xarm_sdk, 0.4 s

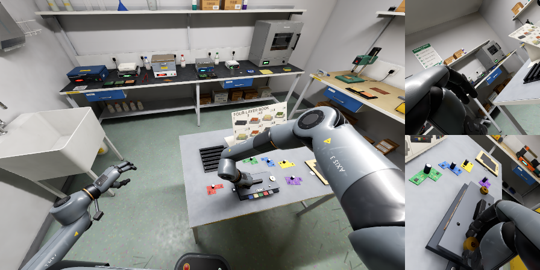R 469 -183 57, 1 0 -100, 16 -99 0, 18, tips 17 31 122, 25 65 123, 6 66 123, -13 40 64. L 438 362 171, 58 -27 -77, -69 32 -64, 46, tips 17 -15 123, 26 -78 125, 6 -78 125, -13 -40 67. Base. Head 3 45. Camera 132 5 751, 71 3 -70, 5 -100 0
right.set_servo_cartesian([469.5, -183.1, 57.1, 180.0, -0.5, 8.9])
right.set_gripper_position(159)
right.move_thumb(16.7, 30.9, 122.1)
right.move_index(25.2, 65.3, 123.4)
right.move_middle(5.6, 65.5, 123.1)
right.move_ring(-13.2, 40.1, 63.7)
left.set_servo_cartesian([438.0, 361.7, 171.4, -140.0, 0.1, -114.8])
left.set_gripper_position(409)
left.move_thumb(16.9, -15.2, 123.4)
left.move_index(26.4, -78.1, 125.1)
left.move_middle(5.6, -77.7, 124.7)
left.move_ring(-13.1, -40.3, 66.7)
base.move(0.0, 0.0, 0.0)
head.move(2.7, 44.6)

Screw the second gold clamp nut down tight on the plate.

right.set_servo_cartesian([470.2, -185.7, 58.0, 179.9, -0.4, -28.0])
right.set_gripper_position(26)
right.move_thumb(20.6, 59.3, 110.3)
right.move_index(24.2, 50.7, 118.6)
right.move_middle(5.6, 50.7, 117.3)
right.move_ring(-13.2, 40.1, 58.7)
left.set_servo_cartesian([438.0, 361.1, 171.8, -140.0, 0.1, -114.8])
left.set_gripper_position(411)
left.move_thumb(17.0, -15.3, 123.5)
left.move_index(26.1, -78.3, 125.1)
left.move_middle(5.6, -77.8, 124.7)
left.move_ring(-13.4, -40.8, 66.3)
head.move(2.6, 44.7)
